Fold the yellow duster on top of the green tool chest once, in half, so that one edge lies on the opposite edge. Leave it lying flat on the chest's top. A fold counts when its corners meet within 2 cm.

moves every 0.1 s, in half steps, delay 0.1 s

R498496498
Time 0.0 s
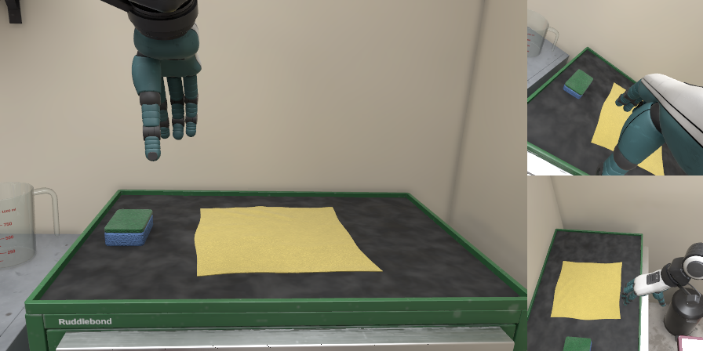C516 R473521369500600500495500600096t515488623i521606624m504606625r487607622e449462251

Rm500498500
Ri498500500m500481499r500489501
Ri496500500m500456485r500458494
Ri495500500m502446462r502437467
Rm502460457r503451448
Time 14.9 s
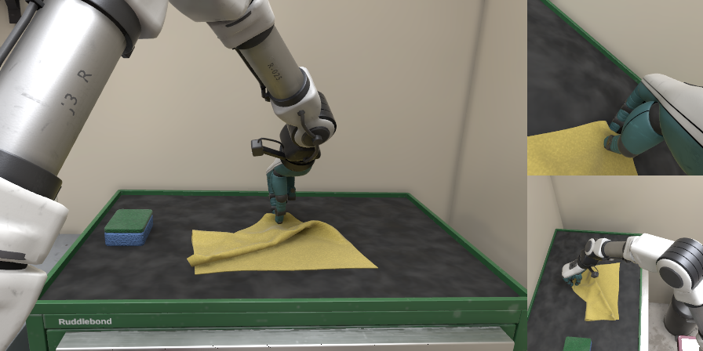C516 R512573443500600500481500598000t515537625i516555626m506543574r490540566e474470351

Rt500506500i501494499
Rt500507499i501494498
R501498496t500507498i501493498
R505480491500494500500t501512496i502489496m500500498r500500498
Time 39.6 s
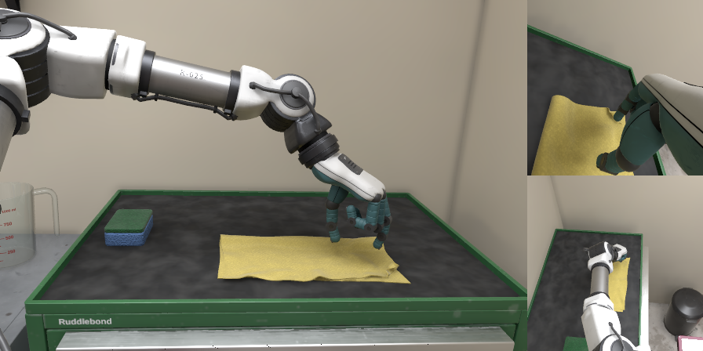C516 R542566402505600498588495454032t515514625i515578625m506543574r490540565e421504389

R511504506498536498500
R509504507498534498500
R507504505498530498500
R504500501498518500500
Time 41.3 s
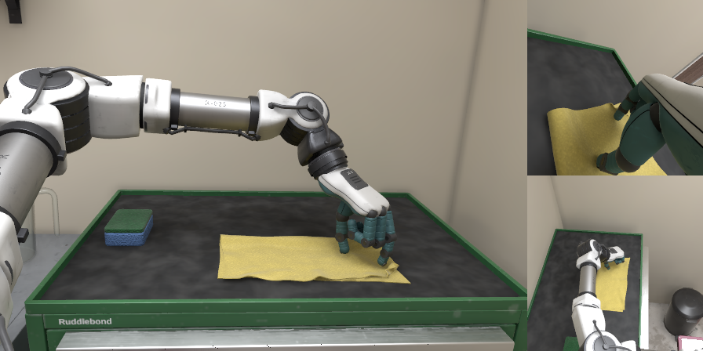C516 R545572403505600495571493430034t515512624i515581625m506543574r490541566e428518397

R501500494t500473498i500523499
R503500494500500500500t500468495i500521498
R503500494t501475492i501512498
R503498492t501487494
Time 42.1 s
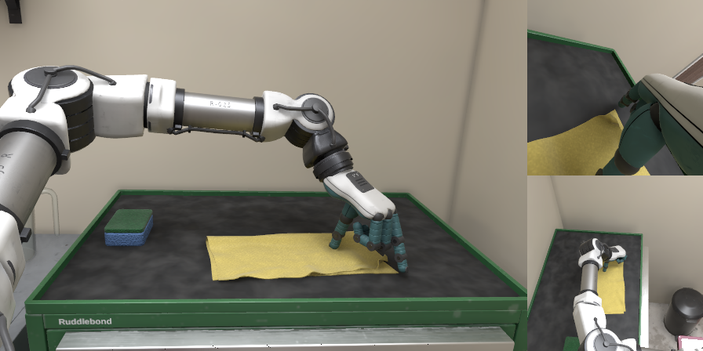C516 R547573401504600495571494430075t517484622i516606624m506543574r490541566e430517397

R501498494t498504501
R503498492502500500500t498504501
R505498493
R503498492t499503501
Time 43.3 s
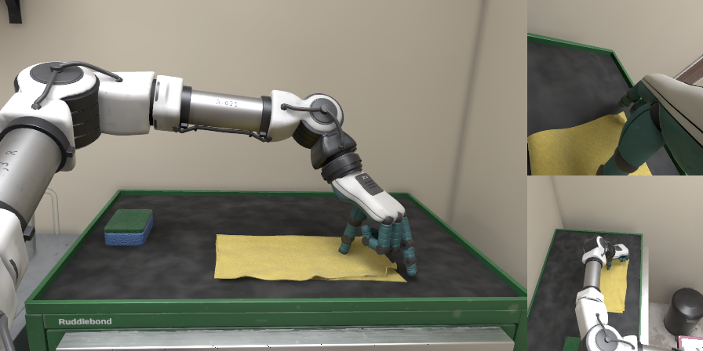C516 R549573399503600496571495430071t514488623i516606624m506543574r490541566e432516396

R498500498
R498500498502500502500t501502500
Rt501503501
R498498498502500500500
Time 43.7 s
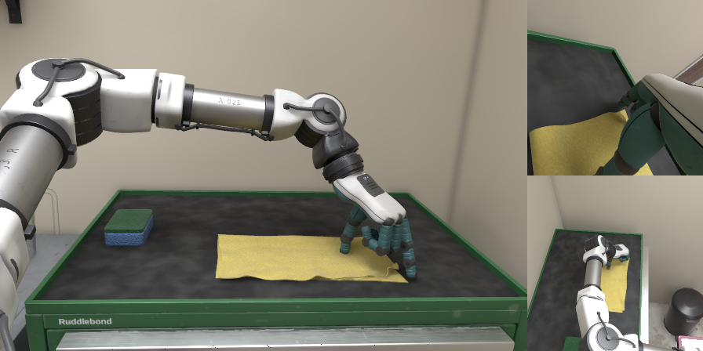C516 R549573399501600498571498430069t516490623i516606624m506543574r490541566e433515396

R498498498
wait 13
Rt501501500
hold
hold
hold
hold
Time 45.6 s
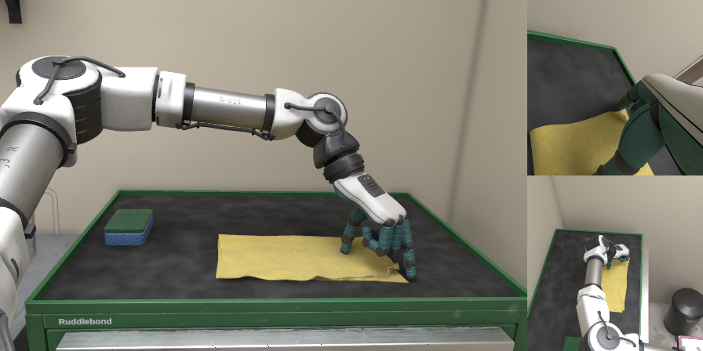C516 R549573399501600499571498430068t516491623i516606624m506543574r490541566e433514396

hold
hold
hold
hold
hold
hold
hold
Rt500501500
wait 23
R498474498
R497450495498496500500
R487444494500482500500t500498500
R477452493502470500500t500497500e466452471
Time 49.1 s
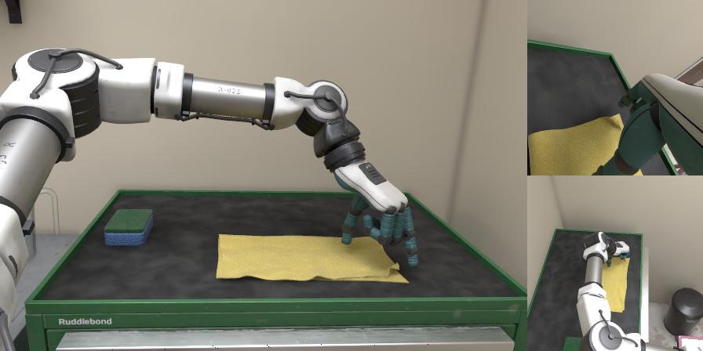C516 R548566399501600498575498434068t516491623i516606624m506543574r490541566e431509393

R473462490502468502500t500497500
R477474491502470502500
R485486494502482500500t500499500
R492494497500494500500
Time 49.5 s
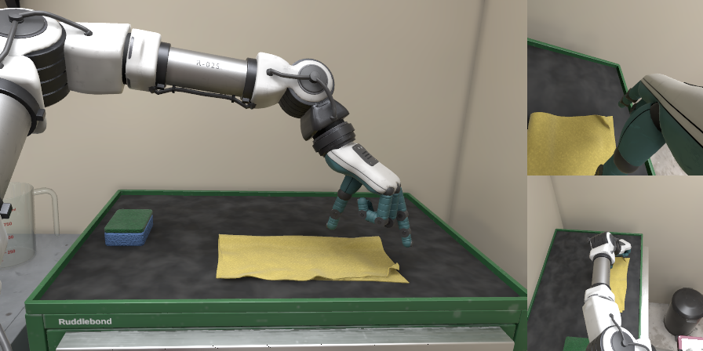C516 R544560397500600500587500451072t515488623i516606624m506543574r490541566e425499387

hold
hold
R500496498500486500500t499512502i499489502
R502496498500470500500
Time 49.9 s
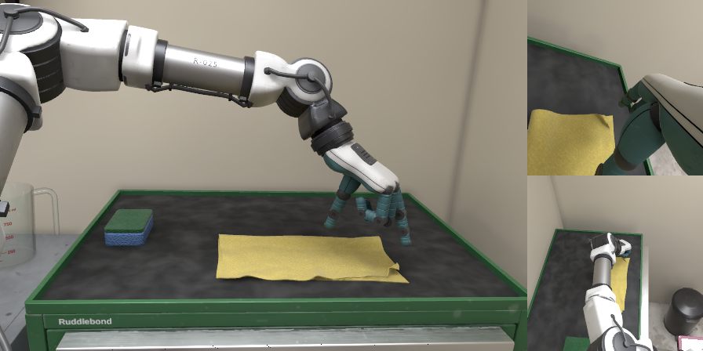C516 R544561397500600499588500453071t515488623i516605624m506543574r490541566e425499387

R501494496502464500500t500514501i500485501
R501496496502462500500t500510500i500489500
R503496496500462498500t500509499i500490499
R502496498500464498500t500510500i500490500
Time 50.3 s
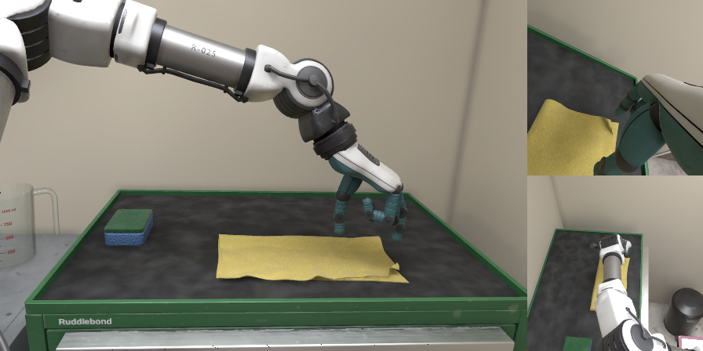C516 R545560397500600499598500482043t515506625i515586625m506543574r490541566e427486376

R500496498500464500500t500510500i500488500
R501496496500464500500t500511500i500488500
R503498496502464500500t500509500i500488500
R502498498502464500500t500509500i500488500
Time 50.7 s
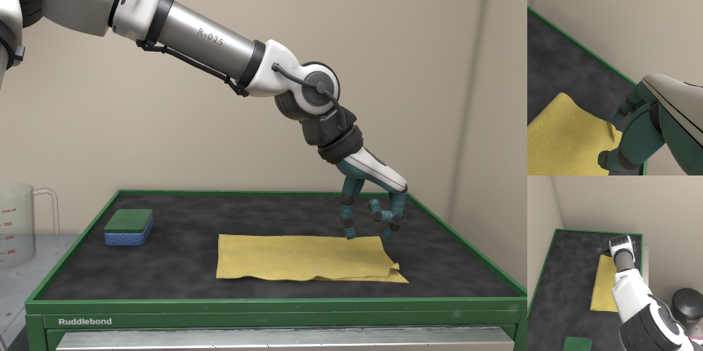C516 R545561397500600500600500510023t515519625i515571625m506543574r490541566e434473364

R503496496500464500500t500510500i500492500
R501496496500462500500t500511500i500494500
R501498496502464500500t501503499i501495499
R500498498502464500500t500504500i500498500
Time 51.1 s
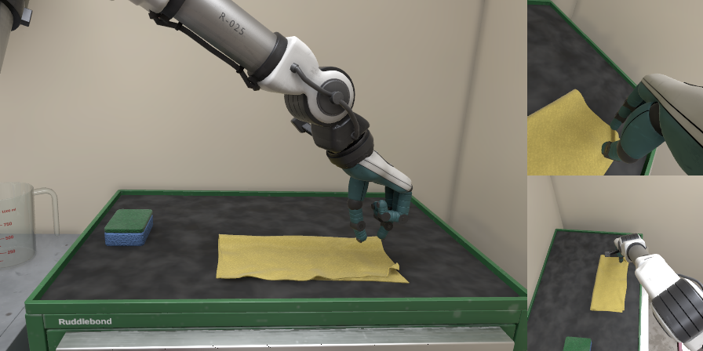C516 R546561397500600499594500534008t515530625i515562626m506543574r490541566e442465353

R500496498500464500500t500503499i500496499
R501496496500462500500t501508498i501493498m500500498r500500498
R503496496502462500500t500501500i500501500m500501500r500499500
R503496496502464500500m500500501r500500501
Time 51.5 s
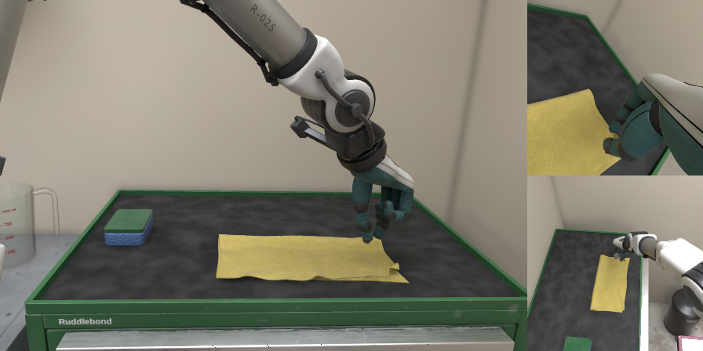C516 R547561397500600499581500558000t516535623i516556624m506544573r490540565e454459339

R500496498502464500500m500500501r500500501
R500498498502462502500e540500473
R502496498500462502500e535504483
R500498500500462500500e534504486
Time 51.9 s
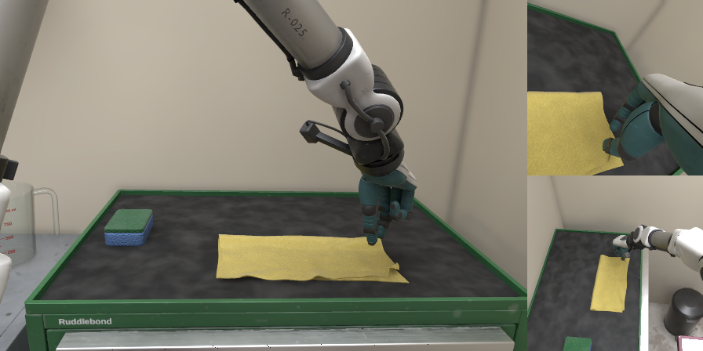C516 R547561397500600500562500578005t515532624i516560625m506544574r490540566e465457329

R501498496502464500500
R503500496502464500500
R502500498500464500500
R502500498500462500500
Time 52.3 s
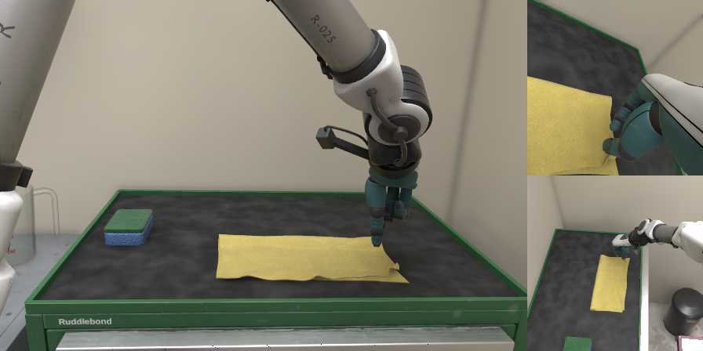C516 R548562397500600500535500594005t515532624i516561625m506544574r490540566e473459327

R502498498500462500500
R501500496500462500500
R501500496500464500500
R503500496500464500500
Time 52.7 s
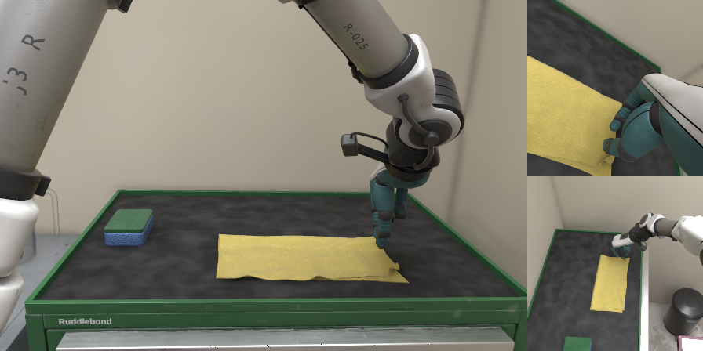C516 R549562397501600500508500600005t515532624i516561625m506544574r490540566e479461327

R500502498500464502500
R502500498500462500500
R503500496500464500500
R502500498502464500500
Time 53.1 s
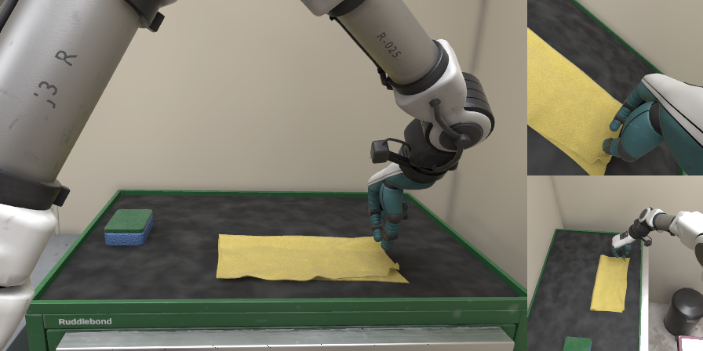C516 R550563397501600500483500599005t515532624i516561625m506544574r490540566e484464329

R502502498502464502500
R503502496500464500500
R501502496500462500500
R501500496500462500500
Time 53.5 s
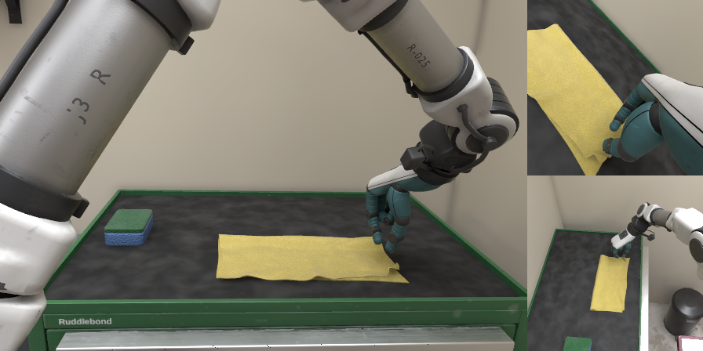C516 R551564397500600500453500588005t515532624i516561625m506544574r490540566e493469331

R502500498500466500500
R500500498500470500500
R498500498500480500500
hold
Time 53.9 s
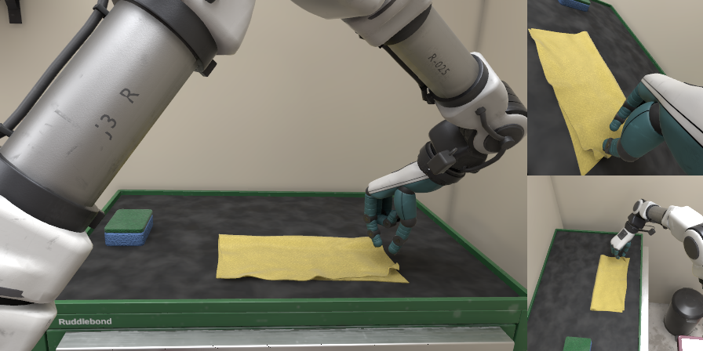C516 R551565397500600500435500576005t515532624i516561625m506544574r490540566e497473334

hold
R510496485500498500500t500494500i499507500
R520498474t500493500
R524498469500498500500
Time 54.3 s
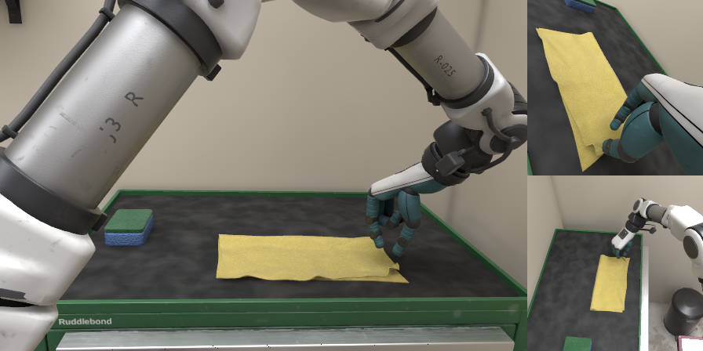C516 R554565394500600500434500575012t515528624i515565625m506544574r490540566e499474333

R524500469500496500500t500498500
R524502469i500501500
R522506471500498500500
R515512478
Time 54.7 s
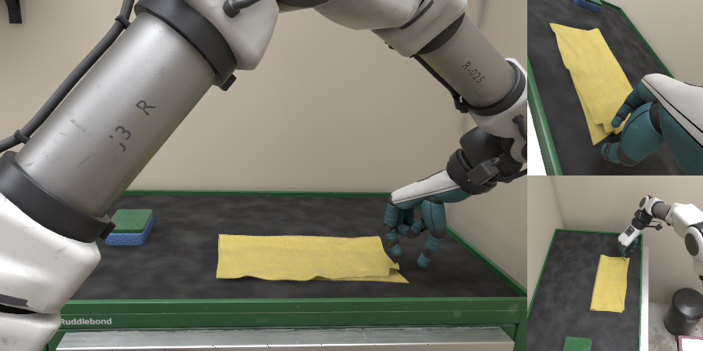C516 R559566388500600500432500574015t515526624i515567625m506544574r490540566e503476331

R508518487
R498512498
R491504505
R487500508
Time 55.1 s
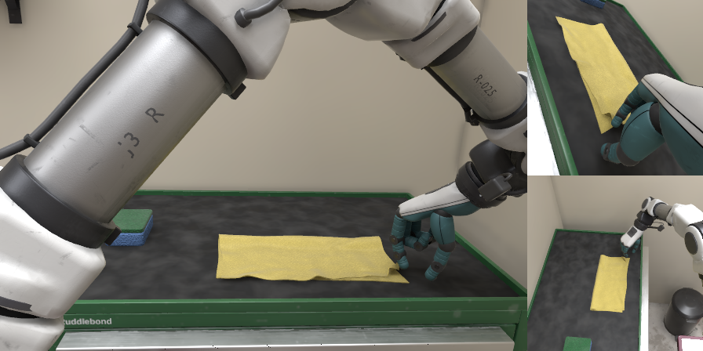C516 R560570387500600500432500574015t515526624i515567625m506544574r490540566e504477331

R489498509
R489496509
R489498509
R489500507
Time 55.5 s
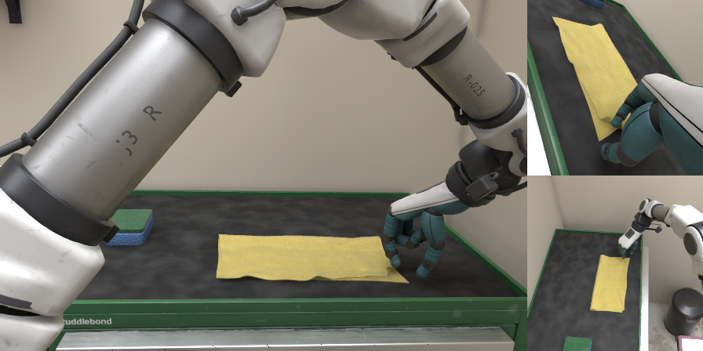C516 R558570389500600500432500574015t515526624i515567625m506544574r490540566e503477332

R491500507
R491498505
R491498505
hold
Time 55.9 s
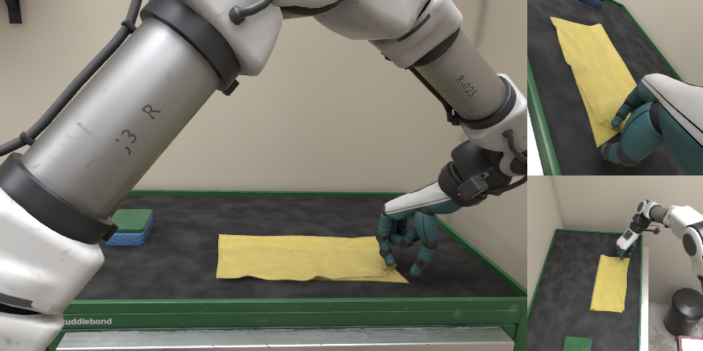C516 R556571391500600500432500574015t515526624i515567625m506544574r490540566e502476333

R496498499
hold
hold
hold
R498492500
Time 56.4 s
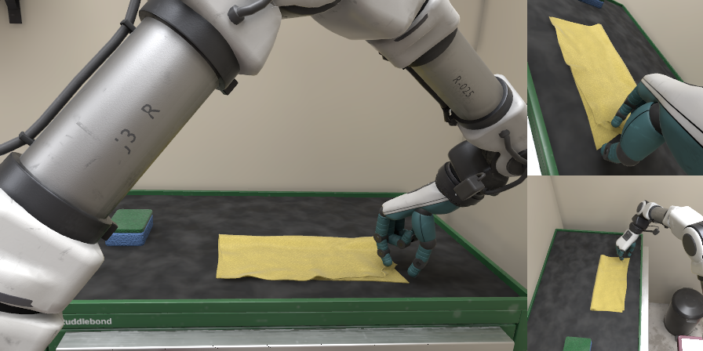C516 R556571391500600500432500574015t515526624i515567625m506544574r490540566e502476333

R498486500
R494486501
R491492505
R491496507
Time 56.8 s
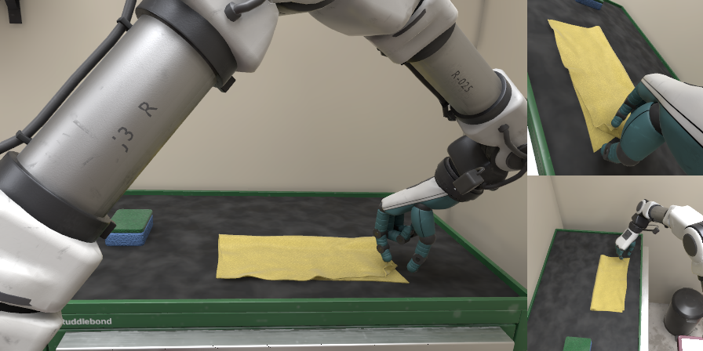C516 R555569392500600500432500574015t515526624i515567625m506544574r490540566e502476333

R491498505
R492498503
R494498503
hold
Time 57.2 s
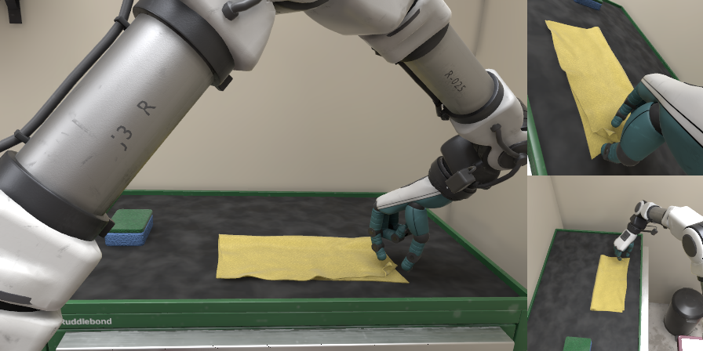C516 R554570394500600500432500574015t515526624i515567625m506544574r490540566e501475333

hold
hold
R496500499504490503500
R494506501505478505500
R492508501505476507500
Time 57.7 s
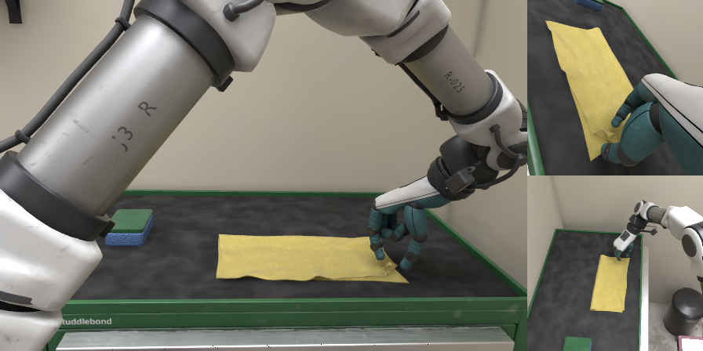C516 R553570394499600502428498570015t515526624i515567625m506544574r490540566e503477334

R492506501505480507500
R492502501503488505500
R492498503
R492496503
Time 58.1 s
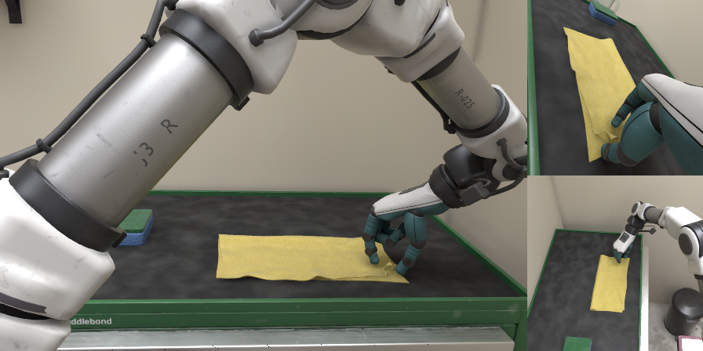C516 R552572395494600504421493560015t515526624i515567625m506544574r490540566e506480335

R492496503
R492496503
R494494501
R494494501
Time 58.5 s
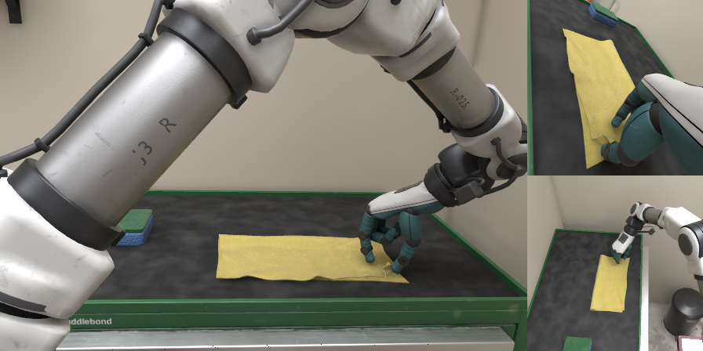C516 R550572396494600504420493560015t515526624i515567625m506544574r490540566e505479335

R494492501
R494492501
R496494501
R496496499
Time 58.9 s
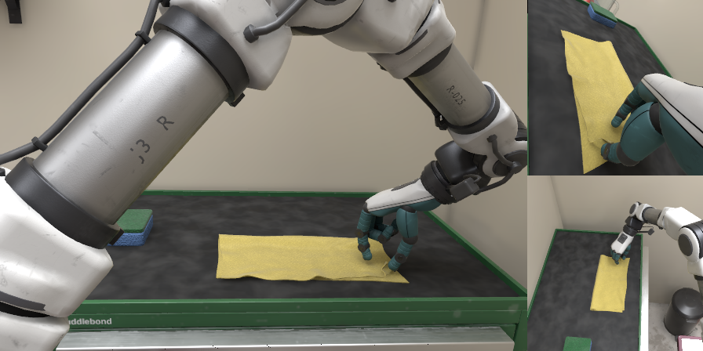C516 R550571397494600504421493560015t515526624i515567625m506544574r490540566e504479335

hold
hold
hold
R503496496500500498500t500505500i500496500e499502508
R505496495498500498500
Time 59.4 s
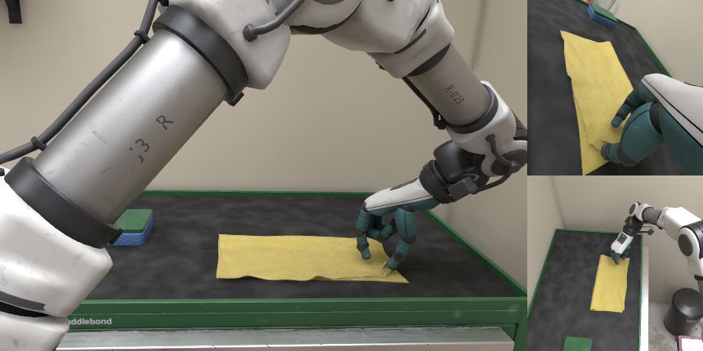C516 R549571397494600504421493560014t515526624i515567625m506544574r490540566e504479336

R503498494498500498500t500505500i500496500
R503498494499500496500t500504500i500496500
R501496494497500495500t500504500i500496500
R501496496t500504500i501495500
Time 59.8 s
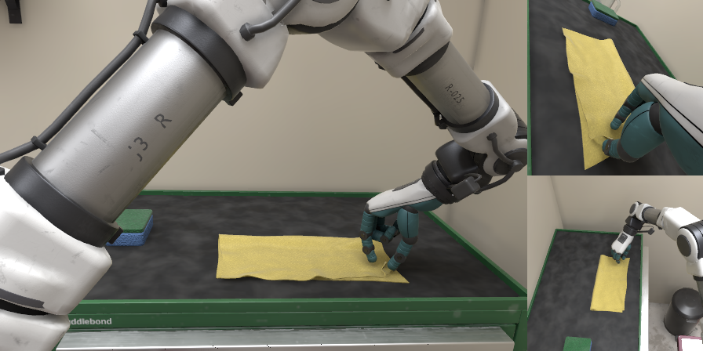C516 R551571396497600503420496560005t515532624i515562625m506544574r490540566e503479336

R501498496499500496500t500504500i501495500
R501498494499500496500t500505500i501495500
R501496496498500498500t500505500i500495500
R501496496498500498500t500505500i500495500
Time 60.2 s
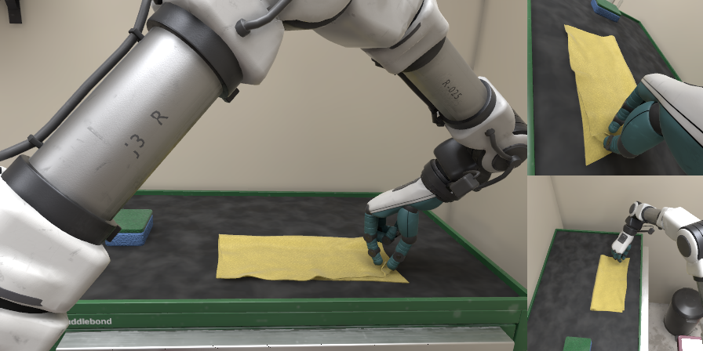C516 R551571395499600501420499561000t515537625i516556626m506544574r490540566e503478337

R498496498t500505500i501495500
Rt500506500i501494499
Rt500507499i501494498
Rt500507499i501494498
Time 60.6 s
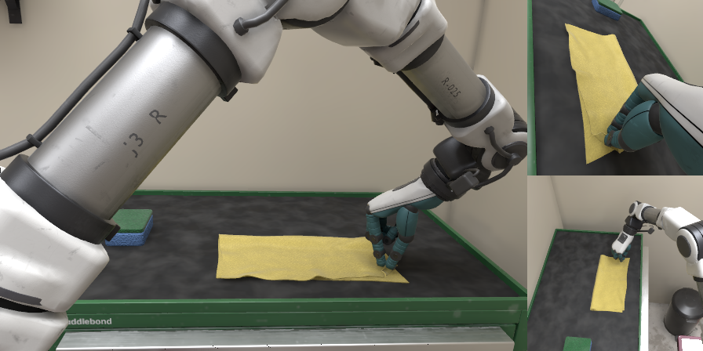C516 R552571395500600500420500560000t515541626i517553626m506544574r490540566e503478337

Rt500506498i501493498
Rt501511496i502488496m500500497r500500497
R501492496t501514495i502485495
R503488494m500500497r500500497
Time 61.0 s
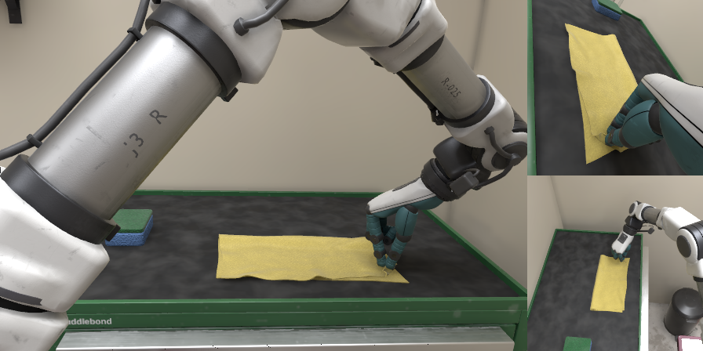C516 R552571395500600500420500560000t514541626i517552626m506544573r490540565e503478337

R507488491m500500497r500500497
R510490489m500500497
R512496487m500500497r500500497
R512502489m500500497r500501497
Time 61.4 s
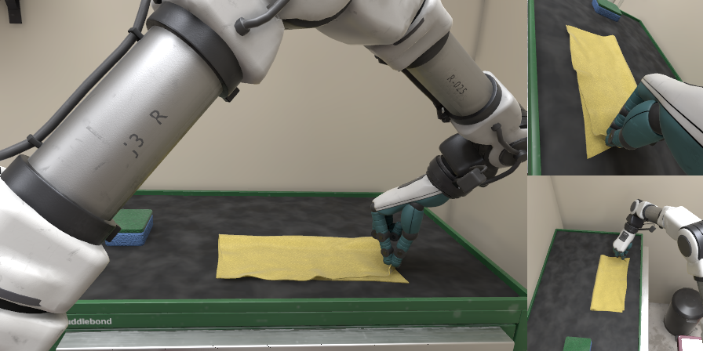C516 R553570394500600500420500561000t514541625i517550625m506544569r490540561e503478336

R507504491m500500497
R505504491m500500497r500501497
R503502492m500500497
R501500496m500501498r500501498
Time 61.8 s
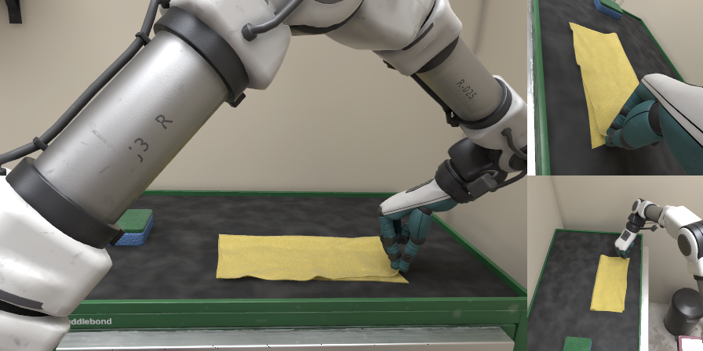C516 R556571392500600500420500560000t513541625i517550625m506544565r490541558e505479336

Rm500501498
R498498498r500501499
hold
hold
R503496494
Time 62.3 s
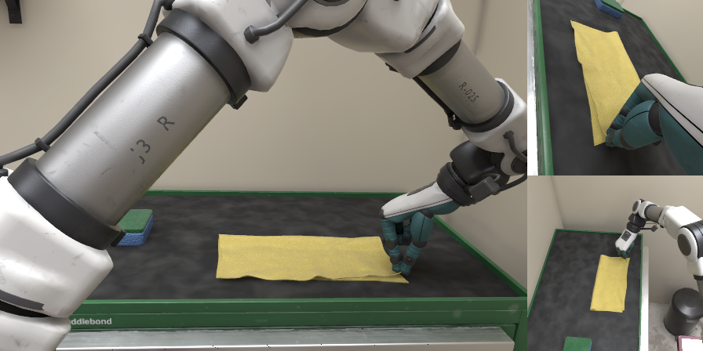C516 R556572392500600500420500560000t513541625i517550625m506545562r490543555e505480336

R505494493t502506498i501496499m500500503r500499502
R505494493498500498500t502490500i499512501m500499506r500499505
R505496495t502480499i498522501m500499510r500496507
R505496495497500495500t502478499i498524500m500499508r500497507
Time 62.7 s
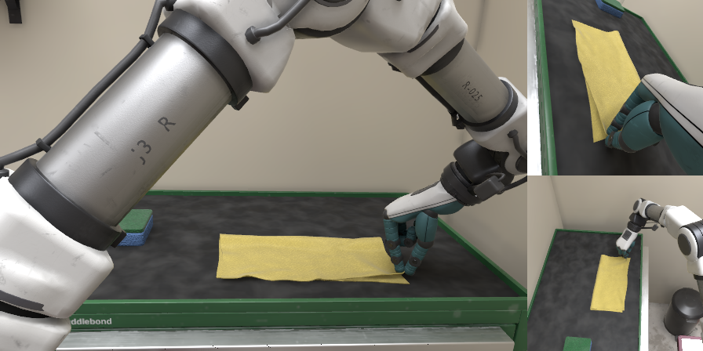C516 R557571391501600500420501560000t514536625i516556626m506544567r490542559e505480335

R505496493t500486499i499515499m500499504r500500506
R505496493497500495500i500505499m500500502
R507498491t500499500
R507498491499500496500
